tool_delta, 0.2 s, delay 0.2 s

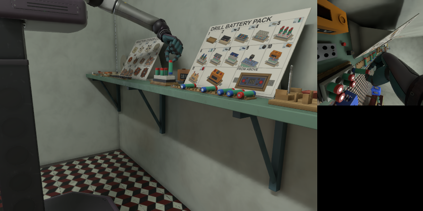R 58 -10 1029, -26 78 -57, 89 -3 -45, 5, tips 15 32 124, 16 60 125, 7 45 63, -10 42 56, -22 42 51. Base. Camera 907, 0 19 98, 100 0 0

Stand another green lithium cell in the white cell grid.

R501501503499499501495t501514496i502486495m500500501r500500500l500500500
